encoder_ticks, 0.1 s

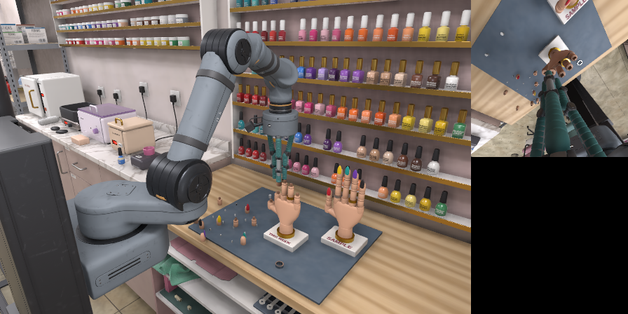R joints 51 -56 26 91 -21 74 -16, 542 -90 211, 0 -1 -100, 2 -100 1, 16. Torso joints 762. Base. Camera -187 -622 620, 67 65 -36, 69 -72 -2
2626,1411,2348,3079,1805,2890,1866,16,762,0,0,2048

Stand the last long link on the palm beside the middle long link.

2647,1389,2339,3118,1821,2845,1866,10,762,0,0,2048
